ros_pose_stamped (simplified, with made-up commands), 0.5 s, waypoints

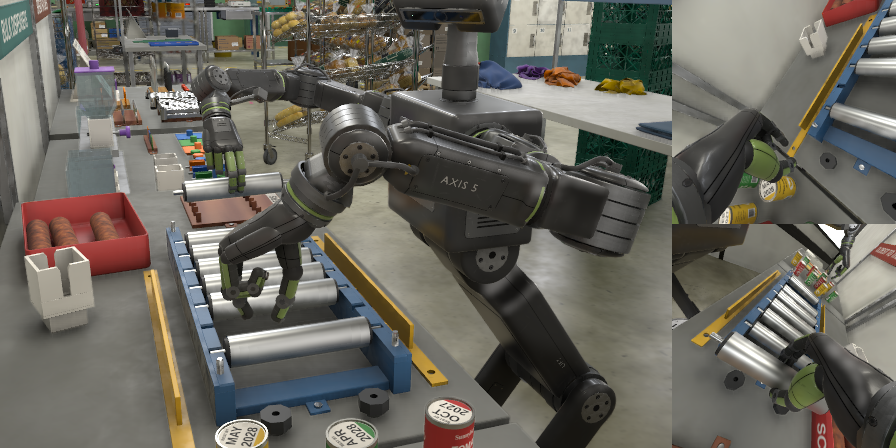R 394 -253 1067, -2 6 -100, -1 100 6, 38, tips 15 19 124, 24 72 125, 7 72 125, -10 43 56, -22 42 51. L 482 441 1114, 0 0 -100, -87 49 0, 10, tips 15 -29 124, 15 -64 125, 6 -44 74, -10 -41 66, -22 -39 60. Base. Camera 623 1147 1457, -29 -90 -32, -95 31 0
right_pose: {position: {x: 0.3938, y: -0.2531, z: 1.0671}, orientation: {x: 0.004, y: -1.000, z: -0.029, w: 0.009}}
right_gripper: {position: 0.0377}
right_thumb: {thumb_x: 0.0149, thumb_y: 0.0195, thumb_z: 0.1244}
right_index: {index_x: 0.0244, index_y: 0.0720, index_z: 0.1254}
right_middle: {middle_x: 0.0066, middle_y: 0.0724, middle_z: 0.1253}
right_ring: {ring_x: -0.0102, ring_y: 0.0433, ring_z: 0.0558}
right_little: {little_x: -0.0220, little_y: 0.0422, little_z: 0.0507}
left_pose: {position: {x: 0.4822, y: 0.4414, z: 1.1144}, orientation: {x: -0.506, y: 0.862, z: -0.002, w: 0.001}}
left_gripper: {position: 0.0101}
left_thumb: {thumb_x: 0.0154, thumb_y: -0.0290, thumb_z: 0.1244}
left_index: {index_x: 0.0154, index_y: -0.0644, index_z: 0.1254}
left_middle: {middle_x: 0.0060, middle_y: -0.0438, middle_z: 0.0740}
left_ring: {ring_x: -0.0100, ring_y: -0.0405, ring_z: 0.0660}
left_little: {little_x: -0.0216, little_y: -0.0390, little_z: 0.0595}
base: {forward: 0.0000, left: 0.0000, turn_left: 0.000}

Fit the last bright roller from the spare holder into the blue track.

right_pose: {position: {x: 0.3995, y: -0.0500, z: 1.0639}, orientation: {x: 0.000, y: -1.000, z: -0.026, w: 0.007}}
right_gripper: {position: 0.0231}
right_thumb: {thumb_x: 0.0168, thumb_y: 0.0426, thumb_z: 0.1186}
right_index: {index_x: 0.0227, index_y: 0.0602, index_z: 0.1226}
right_middle: {middle_x: 0.0060, middle_y: 0.0614, middle_z: 0.1214}
right_ring: {ring_x: -0.0103, ring_y: 0.0436, ring_z: 0.0556}
right_little: {little_x: -0.0216, little_y: 0.0422, little_z: 0.0507}
left_pose: {position: {x: 0.4822, y: 0.4424, z: 1.1142}, orientation: {x: -0.507, y: 0.862, z: -0.002, w: 0.001}}
left_gripper: {position: 0.0098}
left_thumb: {thumb_x: 0.0153, thumb_y: -0.0291, thumb_z: 0.1243}
left_index: {index_x: 0.0149, index_y: -0.0646, index_z: 0.1253}
left_middle: {middle_x: 0.0060, middle_y: -0.0439, middle_z: 0.0742}
left_ring: {ring_x: -0.0100, ring_y: -0.0407, ring_z: 0.0652}
left_little: {little_x: -0.0214, little_y: -0.0389, little_z: 0.0596}
base: {forward: -0.0001, left: -0.0002, turn_left: 0.000}
